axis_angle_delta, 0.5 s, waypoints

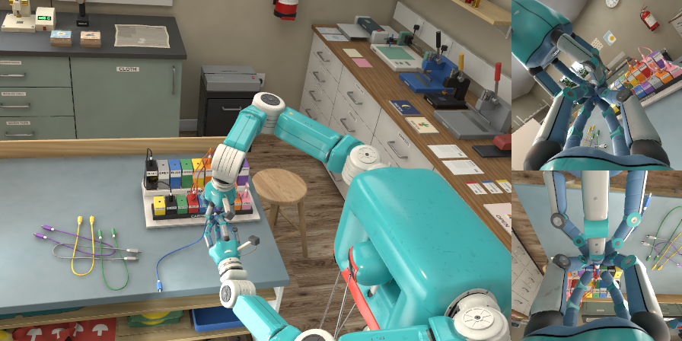R 428 -309 232, 2 -27 -96, 75 -64 19, 23, tips 0 -19 122, 19 0 123, 0 18 123, -18 0 123. L 427 -280 218, 8 -96 25, -100 -8 0, 7, tips 0 11 123, 13 0 123, 0 -10 122, -9 0 123. Base. Camera 688 744 1123, -26 -78 -56, -96 24 12

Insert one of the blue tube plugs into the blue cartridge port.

right position: 0.1 -0.6 -0.1; rotation: 1.00 0.09 0.02 19.8; gripper: 3.5; thumb: 0.0 -0.6 0.1; index: 0.4 0.0 0.1; middle: 0.0 0.4 0.0; ring: -0.5 0.0 0.0
left position: 0.0 0.0 0.0; rotation: 0.37 -0.55 0.75 0.5; gripper: 0.0; thumb: 0.0 -1.1 -0.6; index: -1.7 0.1 -0.8; middle: 0.0 1.3 -0.8; ring: 1.6 0.1 -0.9
base: 0.0 0.0 0.0
